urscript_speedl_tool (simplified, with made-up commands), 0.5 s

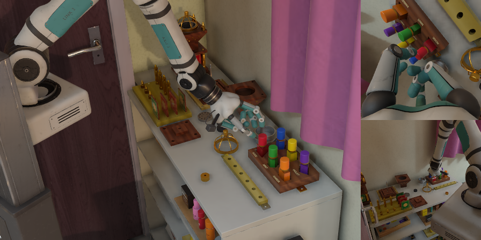R 135 1003 1425, 67 73 -15, -1 21 98, 31, tips 0 -27 147, -22 7 87, -9 -14 111, -15 22 146, -39 -13 146. Base. Camera 1115, -4 55 83, 100 8 0

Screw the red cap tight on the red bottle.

speedl(in_tool([0.084, -0.052, -0.170, 0.00, 0.00, 0.00]), a=5)
rq_move(202)
set_thumb([0.000, 0.000, 0.000])
set_index([0.000, 0.000, 0.000])
set_middle([0.000, 0.000, 0.000])
set_ring([0.000, 0.000, 0.000])
set_little([0.000, 0.000, 0.000])
set_base([0.000, 0.000, 0.000])
